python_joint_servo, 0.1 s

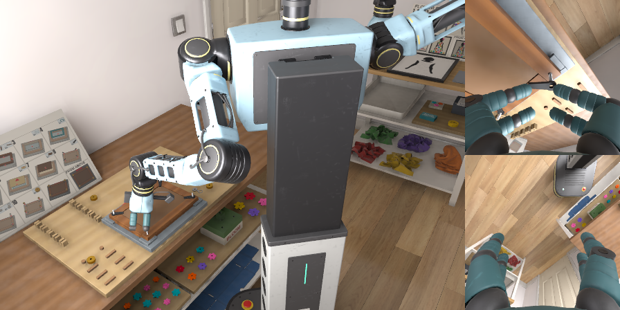R joints 20 115 -12 126 -66 83 118, 340 -370 425, 0 0 -100, 0 100 0, 112, tips 19 -66 131, 19 66 131, -19 66 131, -19 -66 131. L joints -62 -10 41 125 21 -63 -35, 37 458 78, -1 24 -97, -100 -2 0, 26, tips 19 21 109, 19 -21 109, -19 -18 108, -19 18 108. Torso joints 829. Base. Camera -881 272 904, 83 -10 -55, -14 -99 -4
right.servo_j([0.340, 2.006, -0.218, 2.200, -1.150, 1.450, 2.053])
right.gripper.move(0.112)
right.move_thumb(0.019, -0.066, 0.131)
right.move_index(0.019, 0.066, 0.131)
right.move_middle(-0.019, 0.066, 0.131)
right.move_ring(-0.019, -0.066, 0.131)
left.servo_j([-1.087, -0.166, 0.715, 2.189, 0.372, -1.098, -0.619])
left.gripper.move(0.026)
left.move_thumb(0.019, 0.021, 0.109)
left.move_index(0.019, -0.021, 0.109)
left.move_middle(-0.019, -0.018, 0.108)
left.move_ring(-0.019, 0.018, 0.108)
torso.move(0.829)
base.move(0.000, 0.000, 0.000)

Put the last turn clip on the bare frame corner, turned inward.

left.servo_j([-1.080, -0.167, 0.707, 2.170, 0.364, -1.084, -0.620])
left.gripper.move(0.011)
left.move_thumb(0.019, 0.019, 0.108)
left.move_index(0.019, -0.017, 0.107)
